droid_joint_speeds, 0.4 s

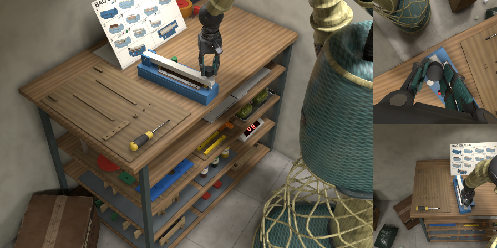R joints 161 -6 -17 136 24 -29 49, 493 -316 149, -1 0 -100, 100 9 -1, 35. Torso joints 581. Base. Camera 601 1130 1276, -1 -71 -70, -100 1 0

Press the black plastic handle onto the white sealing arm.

[-0.02, 0.01, 0.00, 0.00, 0.00, 0.02, -0.01, 0.77, 0.000, 0.000, 0.000, 0.000]
